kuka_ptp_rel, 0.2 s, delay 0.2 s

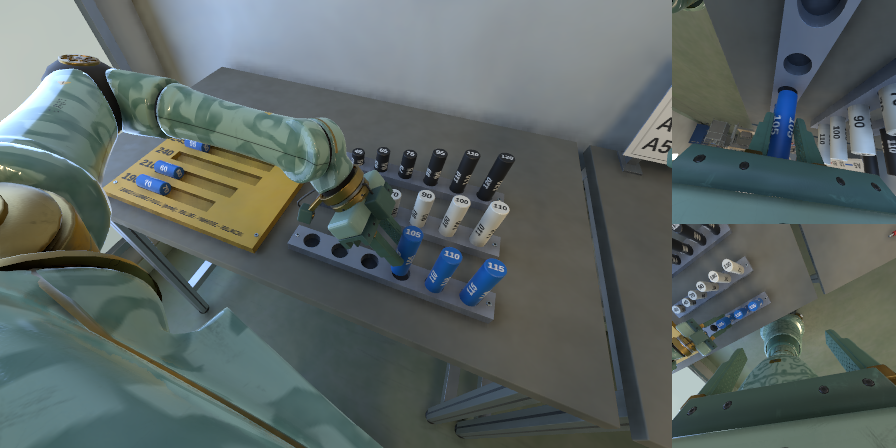R joints 139 28 -93 101 -95 123 -148, 399 -100 354, 0 0 -100, 0 -100 0, 110. L joints 86 65 -93 132 96 -46 1, 403 121 81, 17 -67 -73, 97 26 0, 29. Torso joints 286. Base. Head 38 52. Camera 147 46 464, 49 38 -79, 61 -79 0

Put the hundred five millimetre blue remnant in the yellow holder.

L: PTP_REL {A1 3.99, A2 3.95, A3 0.33, A4 -1.03, A5 8.42, A6 -11.95, A7 -1.11}
L: GRIP(0.0)
